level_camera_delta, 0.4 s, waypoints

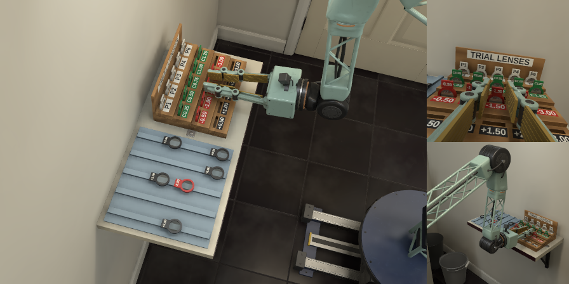R 67 1089 805, -96 15 25, 25 0 97, 34. Base. Camera 1146, 5 87 49, 100 -6 0

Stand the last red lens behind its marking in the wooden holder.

R518469473492499477500 B500500500
